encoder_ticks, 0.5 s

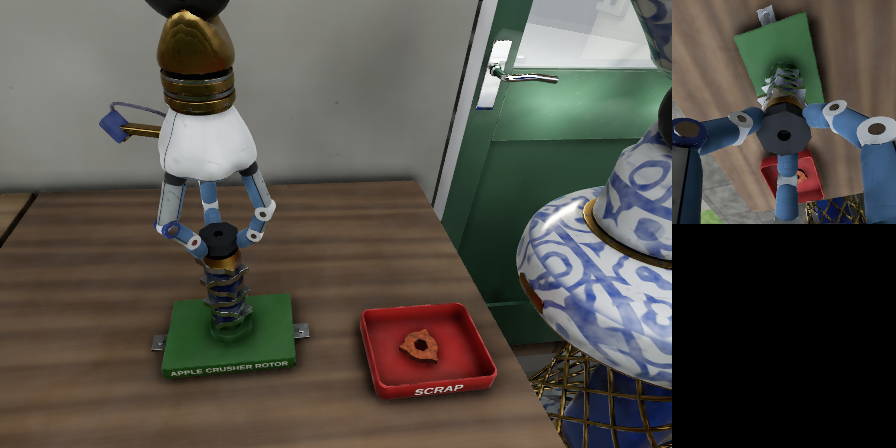R joints -2 42 -1 74 1 64 138, 619 14 178, 1 1 -100, -73 -68 -1, 35, tips 0 -25 146, 24 11 146, -19 15 146. Torso joints 569. Base. Camera 562 389 478, -15 -78 -61, -99 14 6
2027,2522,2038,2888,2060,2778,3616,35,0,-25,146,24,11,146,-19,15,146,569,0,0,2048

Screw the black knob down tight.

2014,2526,2012,2881,2078,2784,3737,20,1,-1,134,-11,1,126,3,-14,126,569,0,0,2048
